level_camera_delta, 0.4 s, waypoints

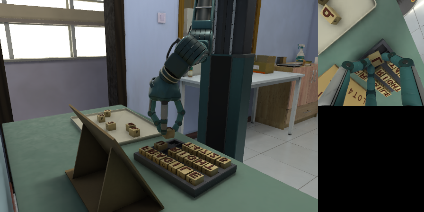R 16 257 672, -2 100 0, 85 2 -52, 21, tips 0 -9 152, 32 19 154, -8 5 153. Base. Camera 332, 0 27 96, 100 -1 0

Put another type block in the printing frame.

R521504506502474499485t500504498i487493496m505497498 B500500500
